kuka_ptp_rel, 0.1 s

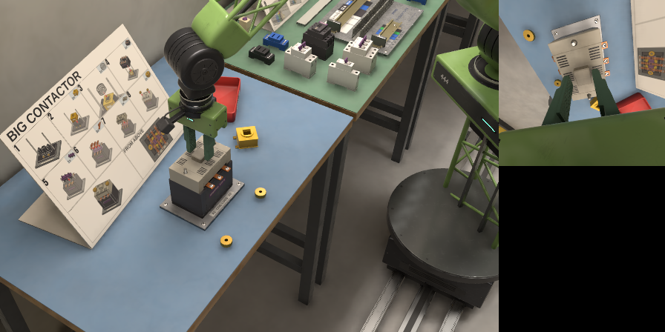R joints -8 42 86 0 52 -30, 940 130 138, 0 0 -100, 62 -79 0, 34. Torso joints 629. Base. Camera 1154 1017 1024, -24 -66 -71, -94 34 1

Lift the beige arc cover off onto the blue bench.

PTP_REL {A1 0.01, A2 0.23, A3 0.14, A4 0.00, A5 -0.36, A6 -0.02}
